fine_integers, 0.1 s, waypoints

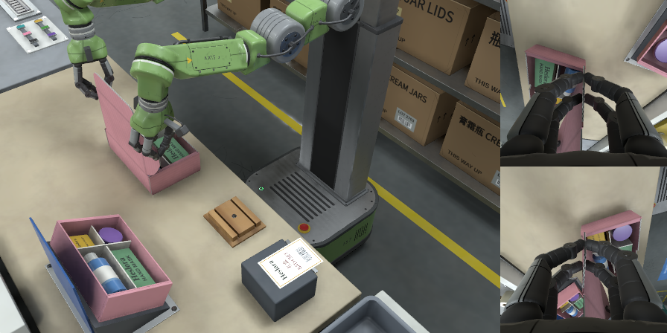R 686 -136 171, 6 20 -98, -96 29 -1, 0, tips 19 -4 145, 18 9 144, -18 5 145, -18 -7 143. L 687 138 169, 6 -20 -98, 95 30 0, 0, tips 18 6 146, 18 -6 147, -18 -6 146, -18 6 146. Base. Camera 1044 967 977, -43 -56 -70, -79 61 0
68643,-13584,17092,-17710,23795,1790,0,1855,-392,14490,1842,868,14371,-1842,550,14499,-1842,-710,14336,68687,13753,16908,17590,23918,-1854,0,1838,602,14648,1842,-622,14657,-1842,-634,14581,-1842,605,14577,0,0,0

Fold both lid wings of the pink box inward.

68138,-13365,17086,-15638,25128,1584,0,1850,1732,13175,1842,-2041,12535,-1842,-2747,12192,-1842,1973,12694,68119,13593,16928,15554,25203,-1647,51,1843,-2043,13013,1842,3074,12034,-1842,2762,12202,-1842,-2828,12216,-49,6,1
